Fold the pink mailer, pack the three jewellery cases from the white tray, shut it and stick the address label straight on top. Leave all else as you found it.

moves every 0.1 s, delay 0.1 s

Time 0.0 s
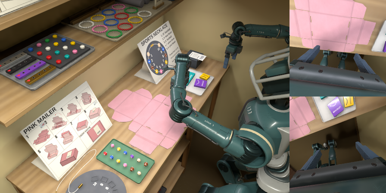C542 R621708560499600500563500578110e695659551 L543728513500600499563501578110e535688440

hold
R500498500 L500498500
R500493500e500493500 L500493500e500493500
R500486500e500485500 L500486500e500486500
R500480500e500480500 L500480500e500480500
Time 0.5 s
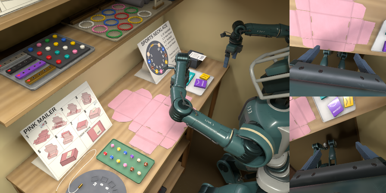C542 R621705560499600500563500578110e695656551 L543724513500600499563501578110e535685440

R500475500e500478499 L500476500e501477500
R500475500e500478499 L500475500e501477501
R500478500e500479500 L500478500e500479500
R500479500e500479500 L500478500e500479500
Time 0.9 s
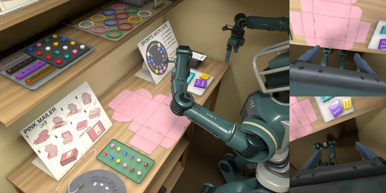C542 R621694560499600500563500578110e695647550 L543714513500600499563501578110e535675441

R500479500e500479500 L500479500e500479500
R500479500e500479500 L500479500e500479500
R500480500e500479500 L500480500e500479500
R500480500e500479500 L500480500e500479500
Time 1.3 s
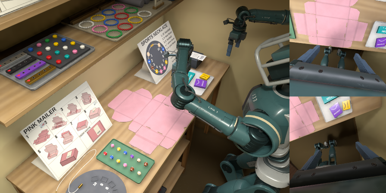C542 R621685560499600500563500578110e695638550 L543705513500600499563501578110e535666441

R500480500e500480500 L500480500e500480500
R500479500e500480500 L500479500e500480500
R500481500e500480500 L500480500e500480500
R500484500e500481501 L500484500e499482500
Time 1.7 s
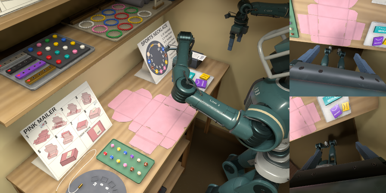C542 R621676560499600500563500578110e695629550 L543696513500600499563501578110e535657441

R500488500e501484502 L500489500e499485499
Re501492501 L500495500
hold
hold
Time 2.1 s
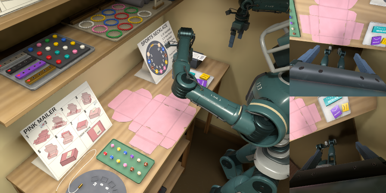C542 R621674560499600500563500578110e695625551 L543693513500600499563501578110e535653440

hold
hold
B501500501
B510500509
B524499523
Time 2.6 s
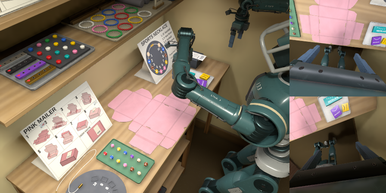C542 R620673560499600500562500579110e693625552 L542693513500600499562501578110e534653440

B536499534
B537499535
B527499526
hold
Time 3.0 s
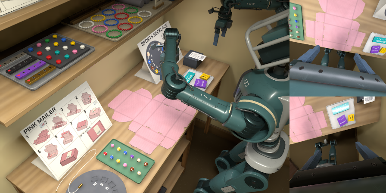C542 R596674567500600500554500584110e672625565 L523694512500600499554501584110e523653439

hold
hold
L500500500
hold
